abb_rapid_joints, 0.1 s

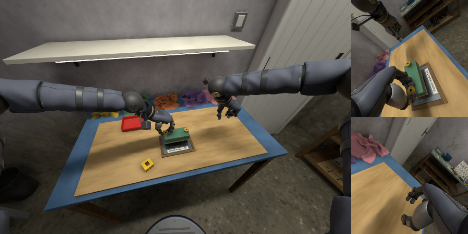R joints -63 147 52 98 81 -90 131, 565 -266 148, 0 0 -100, 33 -94 0, 36, tips 15 22 124, 24 72 125, 6 72 125, -10 40 66, -21 39 60. L joints 110 34 -119 109 100 -32 1, 492 34 122, 0 0 -100, -39 92 0, 17, tips 14 -31 125, 24 -63 125, 6 -63 125, -10 -41 57, -22 -41 52. Torso joints 641. Base. Head -2 43. Camera 133 -3 557, 73 -2 -69, -3 -100 0
T_ROB_R: MoveAbsJ [-63.0,147.0,52.5,98.1,81.1,-89.5,130.5], vmax, fine, tool0;
T_ROB_R: g_MoveTo 35.6;
T_ROB_R: Set_thumb [15.1,21.6,124.0];
T_ROB_R: Set_index [23.6,72.4,125.1];
T_ROB_R: Set_middle [6.0,72.1,124.9];
T_ROB_R: Set_ring [-9.8,40.1,65.9];
T_ROB_R: Set_little [-20.8,39.1,59.5];
T_ROB_L: MoveAbsJ [109.6,34.4,-119.0,108.6,99.6,-31.8,1.5], vmax, fine, tool0;
T_ROB_L: g_MoveTo 16.9;
T_ROB_L: Set_thumb [14.3,-31.0,124.6];
T_ROB_L: Set_index [24.5,-63.1,125.4];
T_ROB_L: Set_middle [5.7,-62.7,125.1];
T_ROB_L: Set_ring [-9.8,-41.4,57.0];
T_ROB_L: Set_little [-21.7,-41.1,51.7];
Set_torso [640.7];
Set_base [0.0,0.0,0.0];
Set_head [-1.9,43.2];

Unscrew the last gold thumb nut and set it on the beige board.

T_ROB_R: MoveAbsJ [-63.1,147.1,52.5,98.0,81.0,-89.5,130.6], vmax, fine, tool0;
T_ROB_R: g_MoveTo 35.9;
T_ROB_R: Set_thumb [15.2,21.5,124.0];
T_ROB_R: Set_index [23.7,72.5,125.0];
T_ROB_R: Set_middle [6.0,71.5,124.9];
T_ROB_R: Set_ring [-9.8,40.2,65.6];
T_ROB_R: Set_little [-21.1,39.1,59.4];
T_ROB_L: MoveAbsJ [112.3,33.1,-121.5,113.4,78.9,-32.7,34.5], vmax, fine, tool0;
T_ROB_L: g_MoveTo 1.7;
T_ROB_L: Set_thumb [18.0,-47.2,119.9];
T_ROB_L: Set_index [22.8,-55.2,123.2];
T_ROB_L: Set_middle [5.8,-56.0,122.8];
T_ROB_L: Set_ring [-9.8,-42.1,55.6];
T_ROB_L: Set_little [-21.6,-41.8,51.0];
